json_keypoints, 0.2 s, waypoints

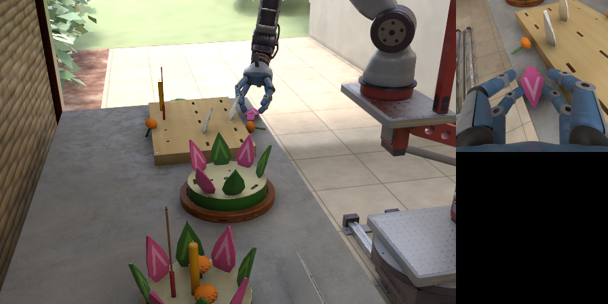R 712 -29 857, 32 74 -59, 92 -39 1, 50, tips 18 -33 146, 18 33 147, -18 26 152, -18 -23 150. Base. Camera 1040 1385 1379, -16 -89 -43, -98 18 -2
{"arm": {"points": [674.5, -117.2, 928.2, 680.4, -15.0, 856.5, 744.5, -42.0, 857.1], "thumb": [18.4, -32.8, 146.3], "index": [18.4, 32.7, 146.6], "middle": [-18.4, 25.8, 151.8], "ring": [-18.4, -23.0, 150.2]}, "base": [0.0, 0.0, 0.000]}

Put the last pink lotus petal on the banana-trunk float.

{"arm": {"points": [676.7, -111.5, 964.7, 681.0, -9.5, 892.5, 744.6, -38.2, 889.5], "thumb": [18.4, -32.7, 146.5], "index": [18.4, 32.6, 146.6], "middle": [-18.4, 14.4, 150.1], "ring": [-18.4, -13.6, 148.2]}, "base": [0.0, 0.2, 0.000]}
